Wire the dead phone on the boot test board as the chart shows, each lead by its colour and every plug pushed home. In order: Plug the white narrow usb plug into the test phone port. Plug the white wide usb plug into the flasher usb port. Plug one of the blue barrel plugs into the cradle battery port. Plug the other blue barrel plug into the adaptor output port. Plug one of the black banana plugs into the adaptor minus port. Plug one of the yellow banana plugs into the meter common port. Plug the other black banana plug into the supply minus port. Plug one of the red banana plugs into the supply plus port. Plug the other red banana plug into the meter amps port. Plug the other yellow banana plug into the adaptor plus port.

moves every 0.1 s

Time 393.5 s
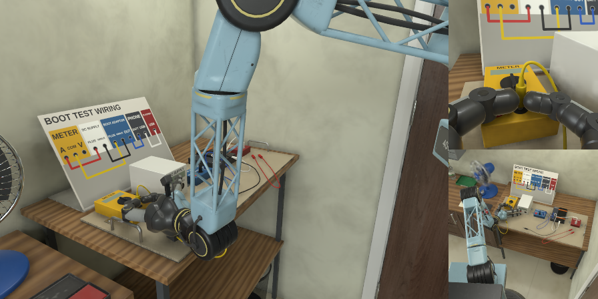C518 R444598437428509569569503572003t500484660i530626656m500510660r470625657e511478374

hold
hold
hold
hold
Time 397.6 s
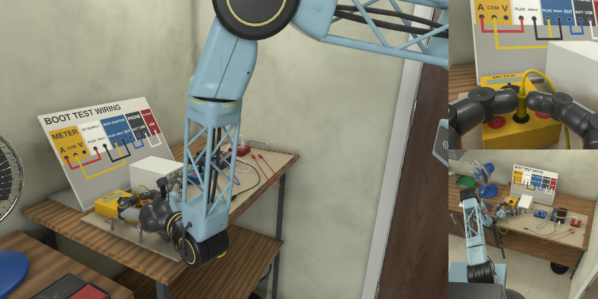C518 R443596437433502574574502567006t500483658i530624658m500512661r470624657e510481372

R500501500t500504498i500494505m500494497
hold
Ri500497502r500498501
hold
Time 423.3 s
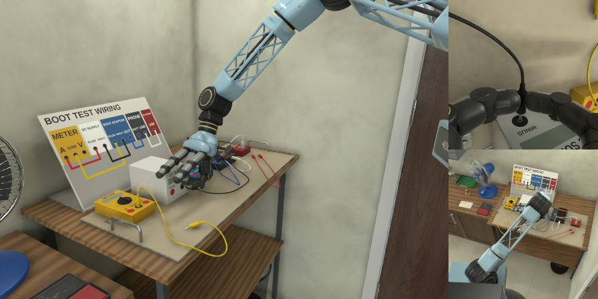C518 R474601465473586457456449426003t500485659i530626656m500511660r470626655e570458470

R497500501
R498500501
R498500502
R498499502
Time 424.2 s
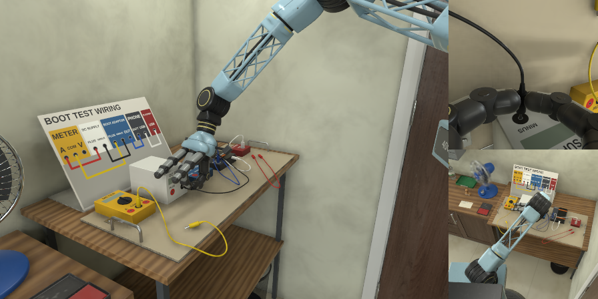C518 R473601466474586457456449426003t500485659i530626656m500511660r470626655e569459469

R498498502
R497498503
R496498503501500501500
R496498504
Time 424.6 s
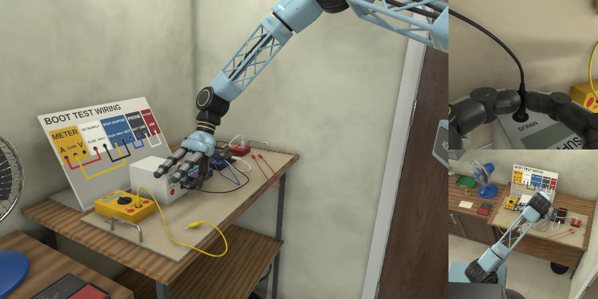C518 R473601466474586457456449426003t500485659i530626656m500511660r470626655e569459469

R496498503
R496498503
R495498504
R495498504
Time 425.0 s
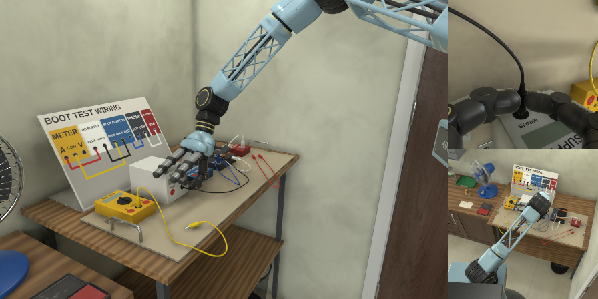C518 R472601467474586457456449426003t500485659i530626656m500511660r470626655e568460469

R494498504
R494498505
R494498505
hold
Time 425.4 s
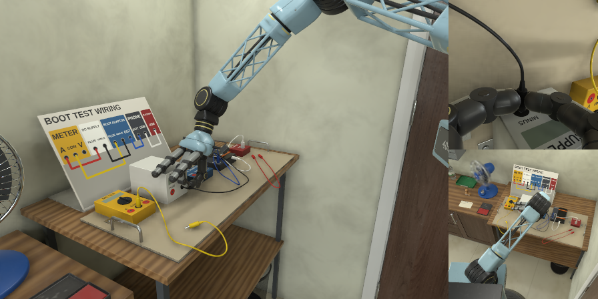C518 R471601467474586457456449426003t500485659i530626656m500511660r470626655e568460469

hold
hold
R495498504
R494498504
R494498504
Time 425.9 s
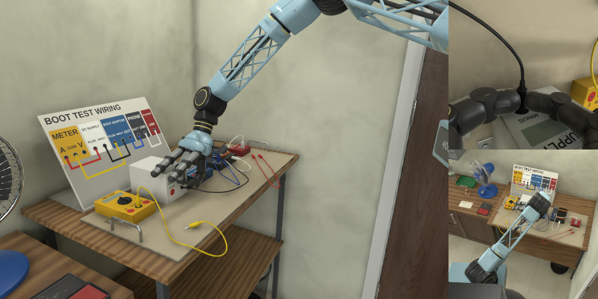C518 R470601468473586457456449426003t500485659i530626656m500511660r470626655e567461469

R495498504
R495498504
hold
hold
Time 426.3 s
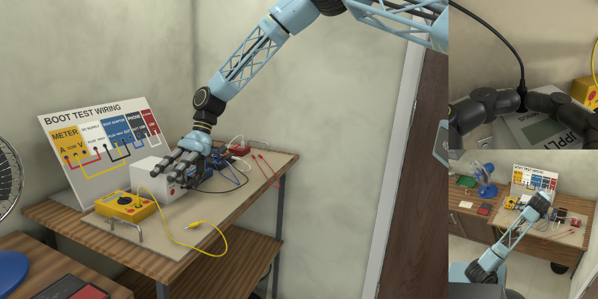C518 R470601468473586457456449426003t500485659i530626656m500511660r470626655e567461469

R498498502t500511493m500482488
R499498501t500504498m500493497
R500499501t500499500m500501500
hold
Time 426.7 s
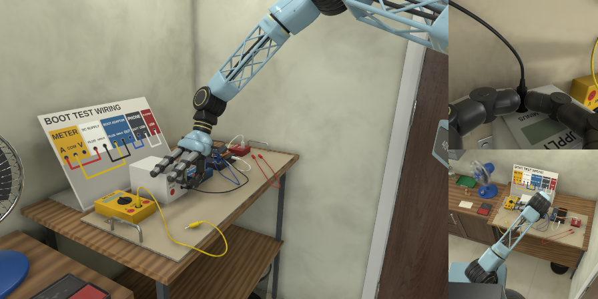C518 R470601468473586457456449426004t500484659i530626656m500511661r470626655e567461469

Rt500499500m500501500
R501498500t500498500m500501500
R510489501501503499500t500496500m500503500
R520479503504508497500t500494500m500507500r500499500
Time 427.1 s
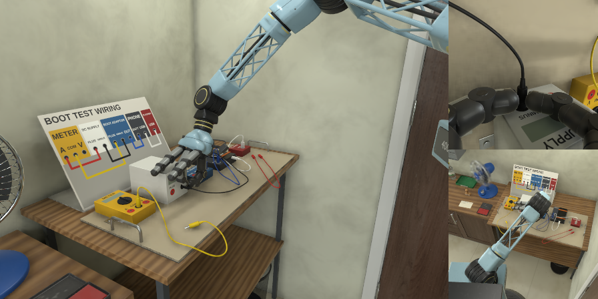C518 R471599468473587458455450426007t500483659i530626656m500513661r470626655e569458469

R529473503507515495500t500493499i500499501m500509499r500499501e518452484
R533474502510521492500r500499501e518447477
R533477501510525490500e505448464
R531481500509527489500t500499500
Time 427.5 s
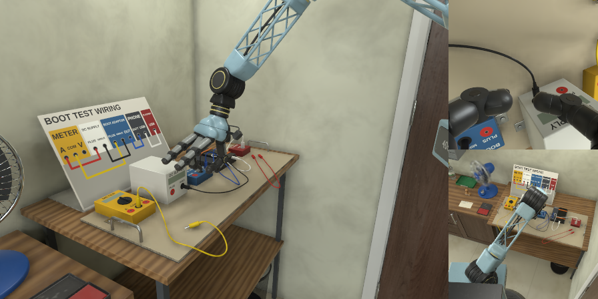C518 R485589470473594477430465438021t500476658i530625657m500521660r470625656e575436459

R528486503507528489500
R525489508505529490500
R523494513503530491500
R521496513501531491500
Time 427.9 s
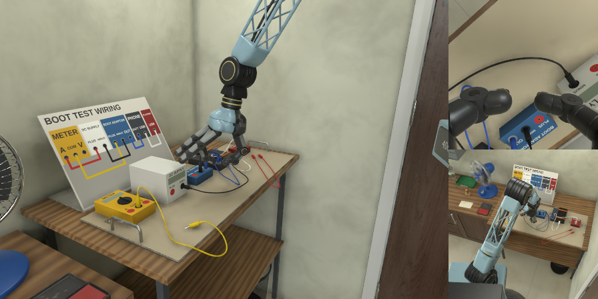C518 R497584473481598494406480474022t500476658i530625657m500522660r470625656e569423440

R520498513500532492500
R520498514500531492500
R520498515499531493500
R520498515498531493500
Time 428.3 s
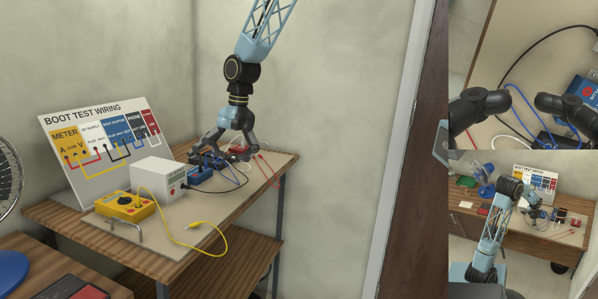C518 R506583479490599499403490521022t500476658i530625657m500522660r470625656e563421431

R520499516498531494500
R518500517498531495500
R516501519498532497500
R514502521498532498500
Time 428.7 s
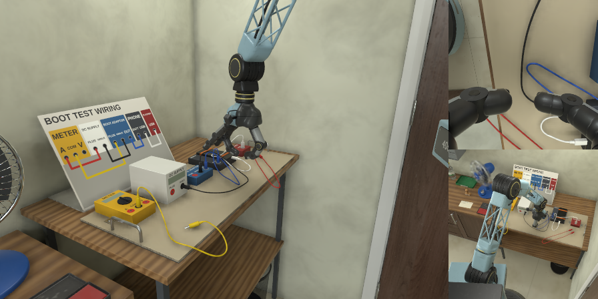C518 R513583486496600498420498560022t500476658i530625657m500522660r470625656e559423429

R513502523499531500500
R512502524500531501500
R512503524501532501500e491509501
R512503524501532500500
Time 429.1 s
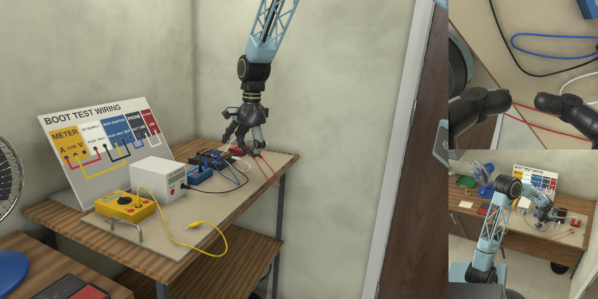C518 R520585498495600499464499593022t500476658i530625657m500522660r470625656e556427430

R511503524501531500500
R512503524501531501500
R512503524501532501500
R511502524501532501500
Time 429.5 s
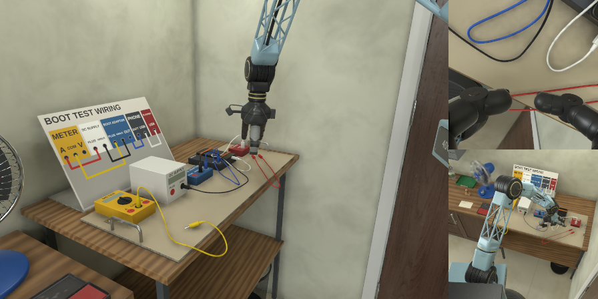C518 R524586507495600501506499600022t500476658i530625657m500522660r470625656e552431432

R511503524501531501500
R511503525501531501500
R509505528501532500500
R508507531501532500500
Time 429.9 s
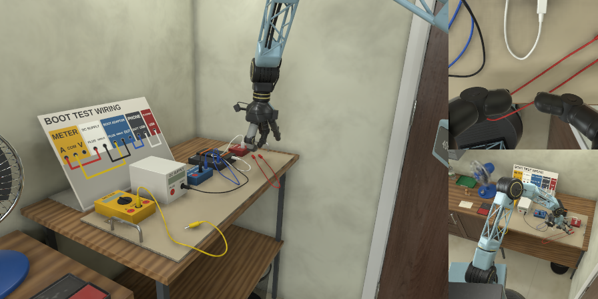C518 R530588520496600505557499582022t500476658i530625657m500522660r470625656e548438434

R506510535501531500500
R505512539502530500500
R503514538502527499500
R502515535501525499500
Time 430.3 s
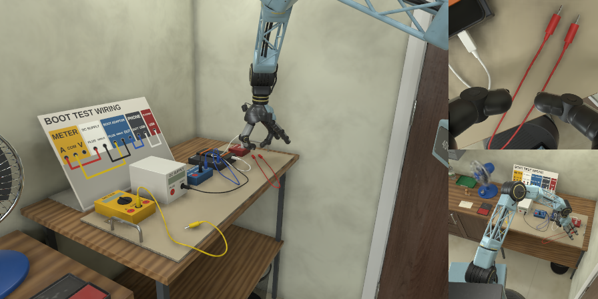C518 R532592534499600506585498552022t500476658i530625657m500522660r470625656e542452440

R501516530501521500500
R500517526501517500500
R499516520501513500500
R499514514501509500500
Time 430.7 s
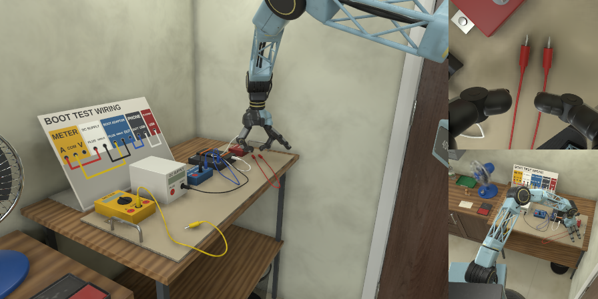C518 R532600547502600506597497522022t500476658i530625657m500522660r470625656e540466446

R500508508501505501500
R500503502
hold
hold
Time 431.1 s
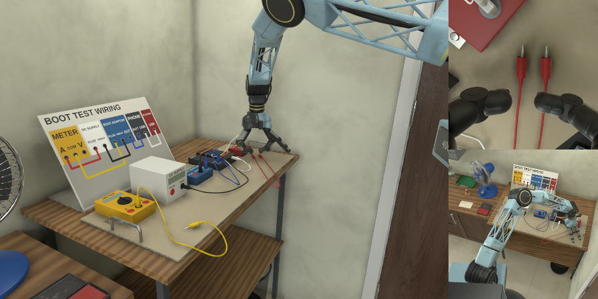C518 R532603549502600507598497518022t500476658i530625657m500522660r470625656e540469448

R500504494498500500500
R500509489496501499500e497508501
R500515491497501499500e496512501
R500517497e498512503
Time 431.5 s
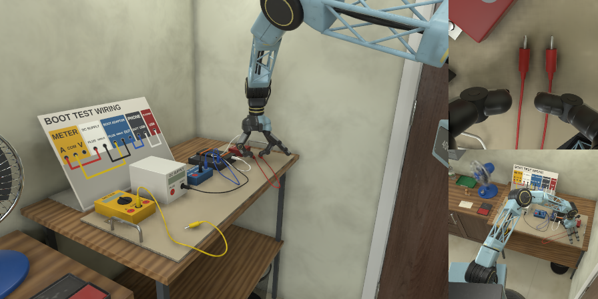C518 R532605546502600503599497517022t500476658i530625657m500522660r470625656e539471448

R500512501e500508504
R500505504e501505504
R499500507e502505505
R498500511e503508507
